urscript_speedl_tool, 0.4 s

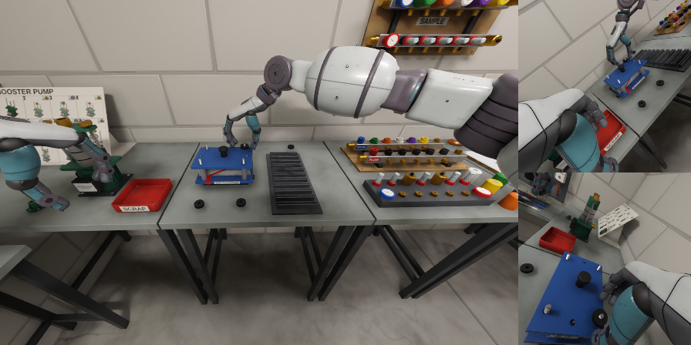R -58 293 558, -3 100 1, -95 -3 32, 55, tips 21 20 153, 34 94 155, 9 95 154. L -354 233 257, 1 100 1, -27 1 -96, 60, tips 21 -18 153, 30 -98 154, 5 -98 154. Base. Head -1 37. Camera 1231, 0 61 79, 100 0 0

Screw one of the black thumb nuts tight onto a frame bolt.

speedl(in_tool([0.006, -0.008, 0.004, 0.00, 0.00, 0.00]), a=5) # right
rq_move(146) # right
set_thumb([0.000, 0.000, 0.000]) # right
set_index([0.000, -0.016, 0.000]) # right
set_middle([0.000, -0.011, 0.000]) # right
speedl(in_tool([0.000, 0.000, 0.000, 0.00, 0.00, 0.00]), a=5) # left
rq_move(125) # left
set_thumb([0.000, 0.000, 0.000]) # left
set_index([0.000, 0.000, 0.000]) # left
set_middle([0.000, 0.000, 0.000]) # left
set_base([-0.001, 0.000, 0.000])
set_head([0.00, 0.00])
